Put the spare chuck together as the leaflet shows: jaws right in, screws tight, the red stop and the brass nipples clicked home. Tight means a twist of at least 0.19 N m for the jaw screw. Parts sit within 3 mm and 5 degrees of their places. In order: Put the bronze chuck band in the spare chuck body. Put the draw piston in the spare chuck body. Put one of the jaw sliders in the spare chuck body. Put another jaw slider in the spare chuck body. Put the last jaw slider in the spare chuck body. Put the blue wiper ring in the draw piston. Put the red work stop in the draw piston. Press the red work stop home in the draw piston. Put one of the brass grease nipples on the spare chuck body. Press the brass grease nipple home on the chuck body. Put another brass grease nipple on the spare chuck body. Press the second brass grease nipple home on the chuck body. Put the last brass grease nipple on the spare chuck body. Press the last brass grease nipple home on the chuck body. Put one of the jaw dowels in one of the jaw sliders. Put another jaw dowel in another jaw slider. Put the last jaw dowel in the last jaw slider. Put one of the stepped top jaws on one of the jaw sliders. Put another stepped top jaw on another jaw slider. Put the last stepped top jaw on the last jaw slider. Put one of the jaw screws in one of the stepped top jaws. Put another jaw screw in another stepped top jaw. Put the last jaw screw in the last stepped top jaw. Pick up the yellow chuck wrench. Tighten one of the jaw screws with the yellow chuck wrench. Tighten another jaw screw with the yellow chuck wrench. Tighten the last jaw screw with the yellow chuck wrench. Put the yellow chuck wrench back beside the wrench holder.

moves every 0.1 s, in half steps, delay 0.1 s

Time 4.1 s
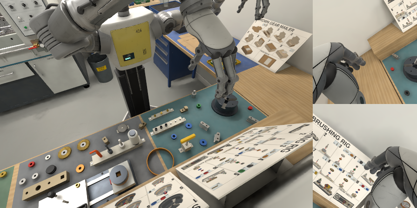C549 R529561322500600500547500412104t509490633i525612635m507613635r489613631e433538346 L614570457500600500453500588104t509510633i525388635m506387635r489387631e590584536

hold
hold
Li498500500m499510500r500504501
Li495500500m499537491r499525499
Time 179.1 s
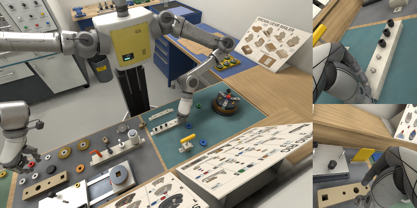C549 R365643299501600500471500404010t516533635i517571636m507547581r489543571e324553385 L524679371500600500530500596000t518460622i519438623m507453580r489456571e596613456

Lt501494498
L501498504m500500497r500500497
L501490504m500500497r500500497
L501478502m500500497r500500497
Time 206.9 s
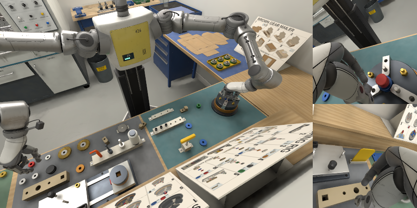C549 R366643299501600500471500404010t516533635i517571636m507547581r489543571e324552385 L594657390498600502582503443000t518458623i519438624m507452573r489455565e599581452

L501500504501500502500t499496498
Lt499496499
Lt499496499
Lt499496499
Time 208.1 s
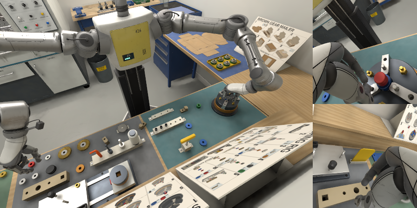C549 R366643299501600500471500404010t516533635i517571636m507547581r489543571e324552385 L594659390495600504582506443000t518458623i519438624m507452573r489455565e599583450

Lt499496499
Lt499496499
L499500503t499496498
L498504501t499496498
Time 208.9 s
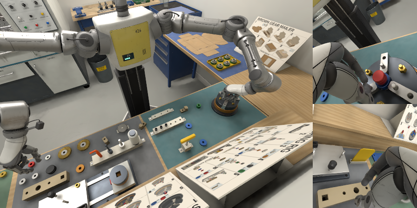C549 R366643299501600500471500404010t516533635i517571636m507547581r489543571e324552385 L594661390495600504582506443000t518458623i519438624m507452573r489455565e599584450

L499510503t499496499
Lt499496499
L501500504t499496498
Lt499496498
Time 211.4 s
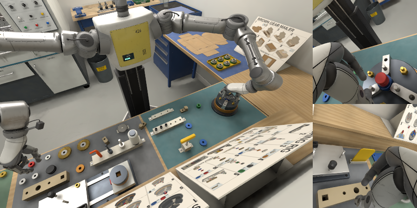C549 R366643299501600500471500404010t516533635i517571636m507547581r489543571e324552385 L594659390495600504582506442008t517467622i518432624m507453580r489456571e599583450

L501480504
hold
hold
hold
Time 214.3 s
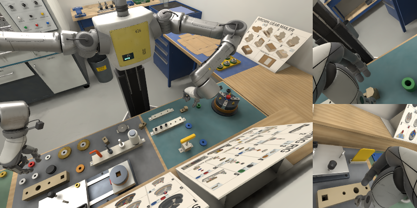C549 R365643299501600500471500404010t516533635i517571636m507547581r489543571e324552385 L539666392500600502547501412040t514478634i526422635m506423635r489456571e592585436

L470534505498512501500i500499500r500500501
L489522504t500496500i500501500m500502500r500500499
L499508503498502501500t500499500i500501500m500499500r500501500
Lt500498500m500501500
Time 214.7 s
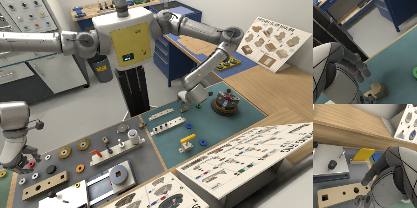C549 R366643299501600500471500404010t516533635i517571636m507547581r489543571e324552385 L533672393501600501540500408035t514475634i526423635m506425635r489456571e589591431

Lt500501500m500499500r500500501
hold
L501504502
L501512504
L501522504
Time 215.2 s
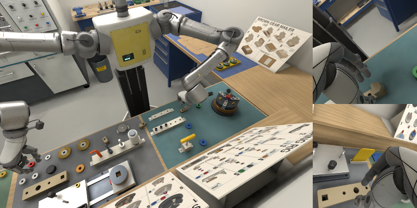C549 R365643299501600500471500404010t516533635i517571636m507547581r489543571e324552385 L533672392501600500540500408035t514475634i526424635m506424635r489457572e589591431

L501530504
L501532502
L499528503
L499518503
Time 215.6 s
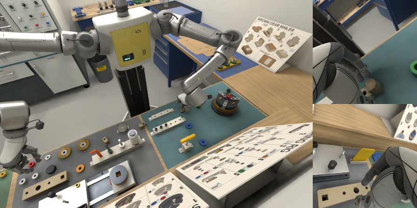C549 R365643299501600500471500404010t516533635i517571636m507547581r489543571e324552385 L533678393501600501540500408035t514475634i526424635m506424635r489457572e588595430

L501508504
L501500504
hold
Lt500497500i500503500m500503500
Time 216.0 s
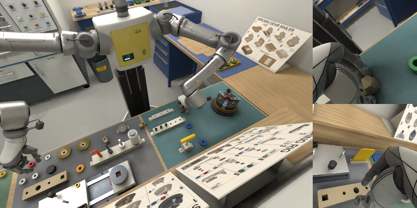C549 R365643299501600500471500404010t516533635i517571636m507547581r489543571e324552385 L533681393501600501540500408035t514475634i526424635m506424635r489457572e588597430

Lt501496500i500504500m500505500
Lt501496500i500504500m500505500
Lt501496500i500504500m500505500
Li500504500m500505500
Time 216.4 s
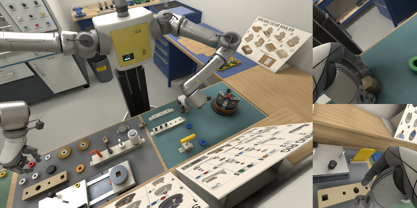C549 R365643299501600500471500404010t516533635i517571636m507547581r489543571e324552385 L533681393501600500540500408028t515472634i526428635m506428635r489457572e588597430

Lt500497500i500504500m500505500
Lt500499500i500504500m500505500
Lt500501500i500505500m500505500
Li500505500m500500499
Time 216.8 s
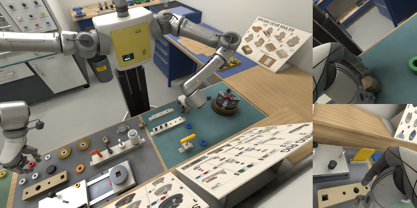C549 R365643299501600500471500404010t516533635i517571636m507547581r489543571e324552385 L533680393501600501540500408020t515470634i526433635m506434636r489457572e588596430

Lt500499500i500501500m500501499
Lt501490498i499502499m500504498r500500499
Lt502481495i499506497m500509497r500500497
Lt502477493i498509497m500511496r500500497
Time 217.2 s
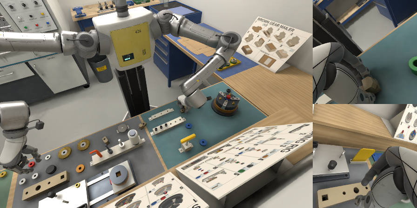C549 R365643299501600500471500404010t516533635i517571636m507547581r489543571e324552385 L533680393501600500540500408018t515470634i525435635m507435635r489457571e588596430

Lt502479494r500500497
L501494502t502479494r500500497
L501488502t502479494i499509497r500500497
L501480502500496500500t502479494m499511495r500500497
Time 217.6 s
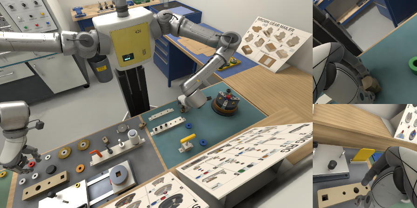C549 R365643299501600500471500404010t516533635i517571636m507547581r489543571e324552385 L533680393501600501540500408017t515468634i525435635m507435635r489456567e588596430

L501476504500490500500t502480494r500499497
L505472502498480501500t502480494r500499497e511478513
L510464503498470501500t502479494r500499497
L517460504500464500500t502479494
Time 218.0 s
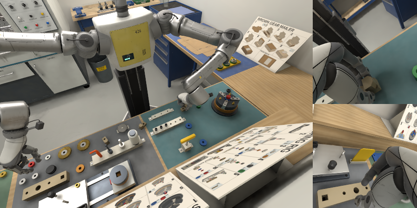C549 R365643299501600500471500404010t516533635i517571636m507547581r489543571e324552385 L534675392501600500549500413017t515468634i526435635m507435636r489455563e589593432

L521460505500462500500t502479493r500499498
L527462503500460500500t502479493
L531464503501460502500t502480493r500498499
L534468504501460502500t502480493
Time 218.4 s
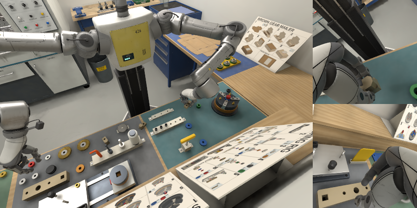C549 R366643299501600500471500404010t516533635i517571636m507547581r489543571e324552385 L537668393501600500568499427017t515468634i526435635m507435636r489454561e594588440

L538470505498460501500t502480493
L538472505500462500500t502480494e520476546
L540474504500462500500t502480494e516474543
L540476504500460500500t502480494e515480546
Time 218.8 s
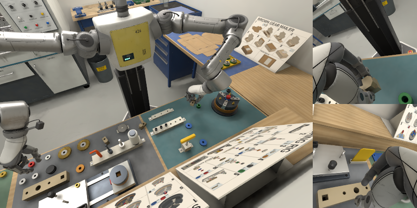C549 R366643299501600500471500404010t516533635i517571636m507547581r489543571e324552385 L546662393501600501588500452017t515468634i526435635m507435636r489453560e599583451

L542478503498460501500t502480494e514480548
L543482505498460501500t502479494m499512495
L543482505500460500500t502479494
L543482505500460500500t502479494
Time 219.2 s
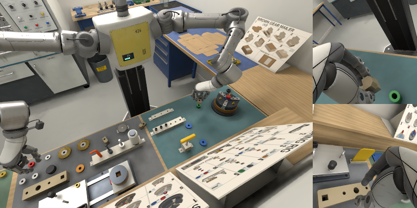C549 R366643299501600500471500404010t516533635i517571636m507547581r489543571e324552385 L554658393500600500598500479017t515468634i526435635m507435636r489453560e602578461

L545482504500462500500t502479493m499512494
L546484504500462500500t502479493
L545486504499460498500t502479493
L545488504497460499500t502479493
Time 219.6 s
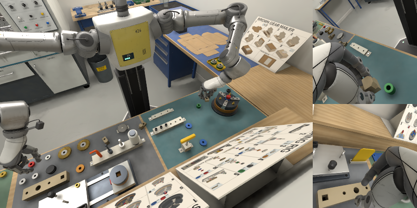C549 R366643299501600500471500404010t516533635i517571636m507547581r489543571e324552385 L563655394500600501600500507017t515468634i526435635m507436635r489453560e604575471

L545488504498460501500t502479493e501482542
L545488504500460500500t502480493e500480539
L545488504500460500500t502480493e499482537
L545490504499462498500t502479493e499486537
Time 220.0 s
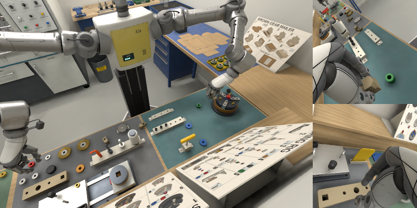C549 R366643299501600500471500404010t516533635i517571636m507547581r489543571e324552385 L571653394500600501595500532017t515468634i526435635m507436635r489453560e604572480

L547492506499462498500t502479494e498488535
L546492504498460501500t502479494e497484531
L545492504498460501500t502479493e496484529
L545492504499460498500t502479493i499508497e497488525
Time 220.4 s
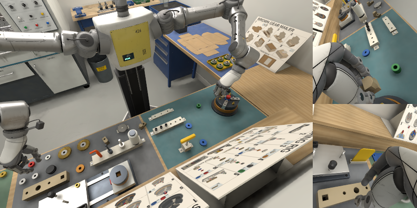C549 R366643299501600500471500404010t516533635i517571636m507547581r489543571e324552385 L582651394500600500580500560017t515468634i525435635m507436635r489453560e603569487

L545494504499462498500t502479493
L545496504499460498500t502479493
L545496504500460500500t502479493
L545498504498460501500t502480493
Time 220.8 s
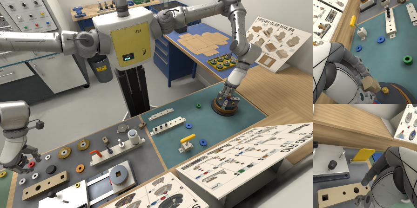C549 R366642299501600500471500404010t516533635i517571636m507547581r489543571e324552385 L590651395500600501563499578017t515468634i526435635m507436635r489453560e603566493

L545500504497462499500t502480493
L545502504499460498500t502479493
L545504504499460498500t502479493
L542508503499462498500t502479493
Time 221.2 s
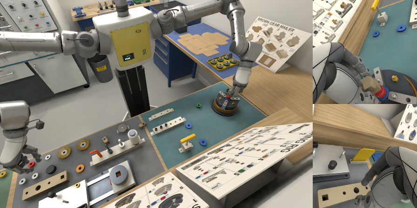C549 R366642299501600500471500404010t516533635i517571636m507547581r489543571e324552385 L601651395500600501535499594017t515468634i526435635m507436635r489453560e602565497

L538512505499464498500t502480493
L529514504499470498500t502480493
L517512504499480498500t502480494
L505508502499488498500t502480494
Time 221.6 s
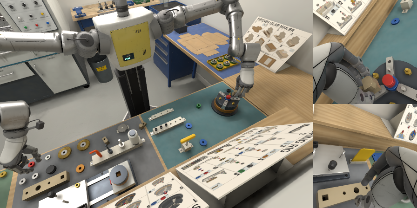C549 R366642299501600500471500404010t516533635i517571636m507547581r489543571e324552385 L608654395500600501513499599017t515468634i526435635m507436635r489453560e602565499

Lt502480494
Lt502479494
Lt502479494
Lt502479493
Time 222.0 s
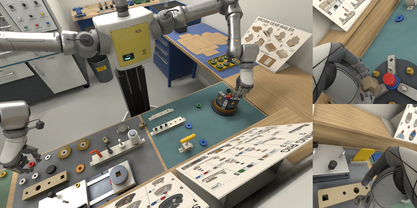C549 R366642299501600500471500404010t516533635i517571636m507547581r489543571e324552385 L608655396500600501509499600017t515469634i526436635m507436635r489453560e602566499

L499500503t502479493
L498504501498502501500t502479493
L497506499496502500500t502479493m499512494
L497506499t502479494
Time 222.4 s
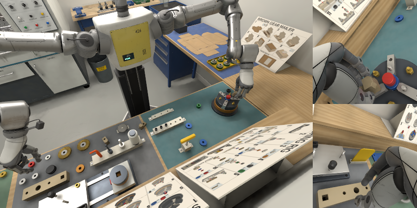C549 R366642299501600500471500404010t516533635i517571636m507547581r489543571e324552385 L608656395500600500510500600016t515468634i526435635m507436635r489453560e602566499

L498504501t502480494
L499500503498500501500t502479493
Lt502479493
Lt502479493
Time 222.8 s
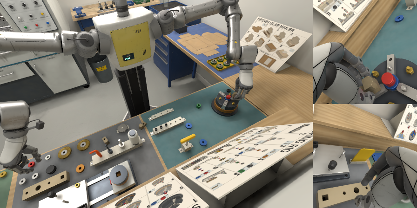C549 R366642299501600500471500404010t516533635i517571636m507547581r489543571e324552385 L608657395500600498510502599017t515469634i526435635m507436635r489453560e602567499

Lt502479493
L498500501t502479493
L498502501503500501500t502479493
L498504501t502479494
L498508501t502479494
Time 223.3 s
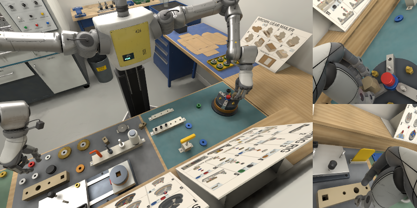C549 R366642299501600500471500404010t516533635i517571636m507547581r489543571e324552385 L608657395500600499510501600016t515468634i526435635m507436635r489453560e602567499

L499514503t502479494
L501516502t502479493e502502489
L501512502t502479493
Lt502479493
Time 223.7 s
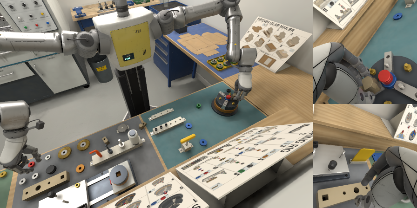C549 R366642299501600500471500404010t516533635i517571636m507547581r489543571e324552385 L608660395500600499510501599017t515468634i526435635m507436635r489453560e602568498

Lt502479493
Lt502479494
Lt502479494
Lt502479494
L499500503t501489497i499504499m499506497
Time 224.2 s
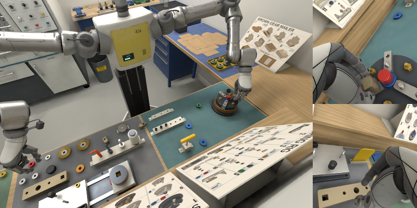C549 R366642299501600500471500404010t516533635i517571636m507547581r489543571e324552385 L608661395500600499510501599017t515468634i526435635m507436635r489453560e602568497

Lt500500499i500499500m500501500
Lt500501500m500499500
hold
Lt500501500i500499500m500499500
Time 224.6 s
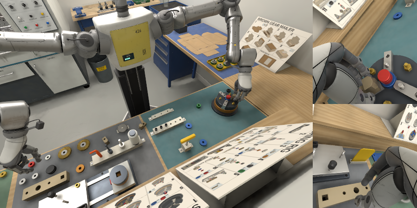C549 R366643299501600500471500404010t516533635i517571636m507547581r489543571e324552385 L608661395500600499510501599020t515471634i526434635m507434635r489453560e602568497

Lm500499500
Lt499504500i500495500m500495500
Lt499505500i500492500m500491500r500502505
Lt500503500
Lt500500499r500501506
Lt500499500r500501506
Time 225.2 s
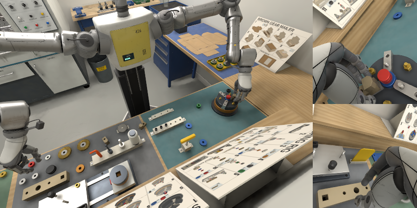C549 R366642299501600500471500404010t516533635i517571636m507547581r489543571e324553385 L608661395500600499510501599033t514475634i526426635m507426635r489455564e602568497

Lr500501505
Lr500501503
hold
hold
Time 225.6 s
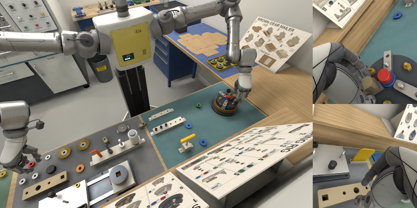C549 R366642299501600500471500404010t516533635i517571636m507547581r489543571e324553385 L608661395500600499510501599033t514474634i526425635m507425635r489456571e602568497

L499496503r500500501
L499490503
L499482503
L499472503
L499460503
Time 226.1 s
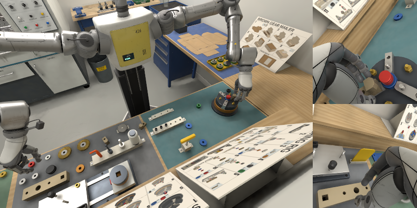C549 R366642299501600500471500404010t516533635i517571636m507547581r489543571e324553385 L608659395500600499510501599033t514474634i526425635m507425635r489456571e602568498

L487460499500506500500t500501500i500498500m500499500
L463468493500518500500
L437482487501528502500
L417492485501534502500
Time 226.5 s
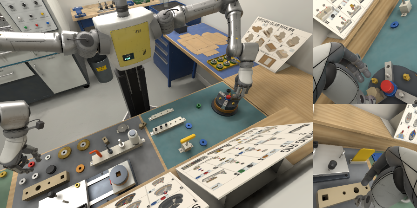C549 R366642299501600500471500404010t516533635i517571636m507547581r489543571e324552385 L603652394500600499518501598035t514475634i526424635m507424635r489456571e601565499

L407496482500538500500
L404500483500540500500
L404502483501540502500e506506455
L406504483501540502500e506508448
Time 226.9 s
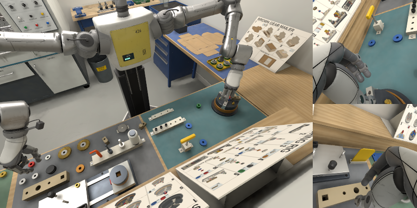C549 R366643299501600500471500404010t516533635i517571636m507547581r489543571e324553385 L584651390500600499543501590035t514475634i526423635m507424636r489456571e602566494

L405506481500540500500e505512440
L405506481500540500500
L406506483500540500500
L404508483501540502500
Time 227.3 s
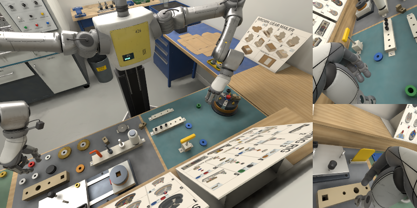C549 R366643299501600500471500404010t516533635i517571636m507547581r489543571e324552385 L565653386500600500567500574035t514475634i526423635m507424636r489456571e603568483

L406508484501540502500
L406508483501540502500e493520419
L406508483500538500500e488516417
L406510483500538500500e484522414
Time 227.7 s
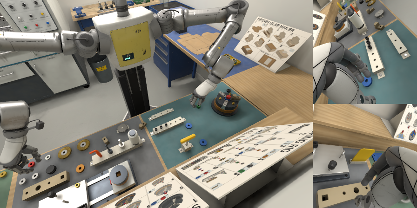C549 R366642299501600500471500404010t516533635i517571636m507547581r489543571e324552385 L545655382500600500585500552035t514475634i526423635m507424636r489456571e603572469

L406510484500540500500e479524412
L408510484500540500500
L406514484500538500500
L406510483501538502500
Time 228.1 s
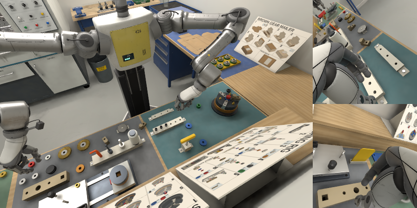C549 R365643299501600500471500404010t516533635i517571636m507547581r489543571e324553385 L526657378501600501597499526035t514475634i526423635m507424636r489456571e599576451

L406512484501540502500
L408512484498540501500e451526410
L408514484498538501500e442522409
L408514484500538500500
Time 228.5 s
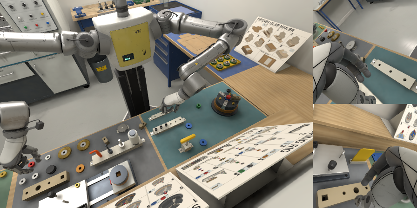C549 R365643299501600500471500404010t516533635i517571636m507547581r489543571e324552385 L507660374500600500600500498035t514475634i526423635m507424636r489456571e590582432

L406518484500540500500
L408516484498540501500
L408518484498538501500e417530423
L409520486500538500500e407530424
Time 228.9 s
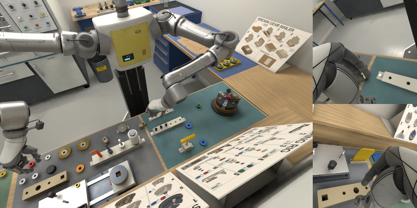C549 R365643299501600500471500404010t516533635i517571636m507547581r489543571e324553385 L490664370501600501596500473035t514475634i526423635m507424636r489456571e576588415

L411524487500538500500e406530433
L418528486498536501500e408534443
L438526489498530501500e422528457
L464522495498520501500
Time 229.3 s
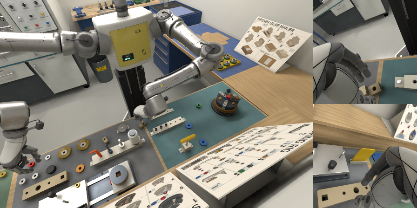C549 R365643299501600500471500404010t516533635i517571636m507547581r489543571e324552385 L470670366501600501584500446035t514475634i526423635m507424636r489456571e558594401

L485514499498510501500
L497508503
hold
hold
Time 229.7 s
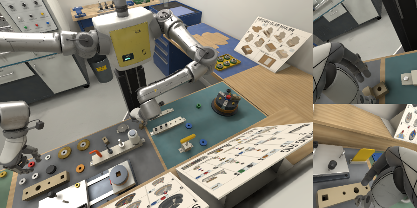C549 R366642299501600500471500404010t516533635i517571636m507547581r489543571e324552385 L466673366500600500580500440035t514475634i526423635m507424636r489456571e551597398

hold
L501506502
L501514502
L501524502
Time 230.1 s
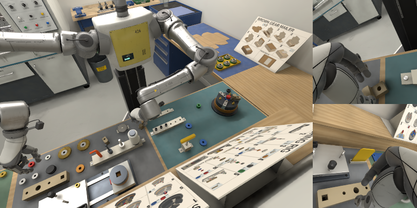C549 R365643299501600500471500404010t516533635i517571636m507547581r489543571e324552385 L466674366500600500580500440035t514475634i526423635m507424636r489456571e551598398

L501530502
L501528502
L501520502
L501510502
